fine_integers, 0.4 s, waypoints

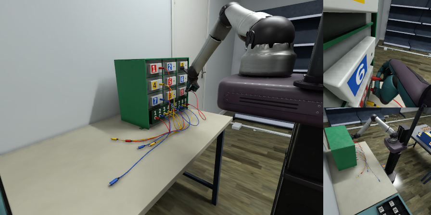R 581 -442 164, 51 -6 -86, -5 -100 4, 0, tips 16 35 105, 18 57 108, 6 45 63, -10 43 56, -22 41 51. Base. Camera -9 576 418, 61 -73 -31, -77 -64 -3
58144,-44213,16364,29830,-654,8176,38,1622,3534,10548,1842,5683,10811,645,4460,6270,-986,4323,5609,-2190,4146,5083,0,0,0

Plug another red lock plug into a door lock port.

59479,-43963,16529,29836,-570,8203,0,2151,5695,9176,2337,3613,9299,643,4462,6260,-992,4332,5576,-2131,4084,5148,9,-2,4
